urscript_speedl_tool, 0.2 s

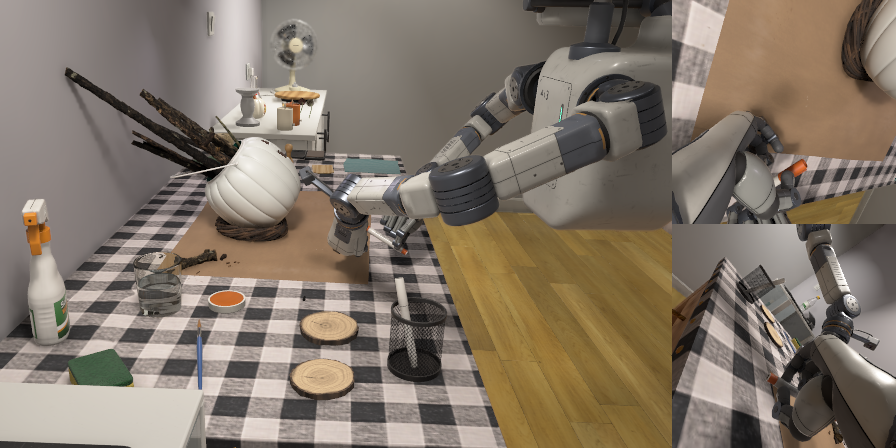R 136 466 1158, -44 82 -37, -21 -49 -84, 0, tips 17 37 106, 19 56 108, 6 45 63, -10 42 56, -22 42 51. L 56 426 1184, 38 17 91, 41 -91 0, 14, tips 17 -26 107, 17 -68 108, 6 -44 74, -10 -41 66, -21 -39 59. Camera 507, 1 33 94, 100 -3 0

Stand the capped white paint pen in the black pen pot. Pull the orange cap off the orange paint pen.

speedl(in_tool([0.000, 0.000, 0.000, 0.00, 0.00, 0.00]), a=5) # right
rq_move(254) # right
set_thumb([0.000, 0.000, 0.000]) # right
set_index([0.000, 0.000, 0.000]) # right
set_middle([0.000, 0.000, 0.000]) # right
set_ring([0.000, 0.000, 0.000]) # right
set_little([0.000, 0.000, 0.000]) # right
speedl(in_tool([-0.042, 0.015, 0.054, 0.00, 0.00, 0.00]), a=5) # left
rq_move(216) # left
set_thumb([0.000, 0.000, 0.000]) # left
set_index([0.000, 0.000, 0.000]) # left
set_middle([0.000, 0.000, 0.000]) # left
set_ring([0.000, 0.000, 0.000]) # left
set_little([0.000, 0.000, 0.000]) # left
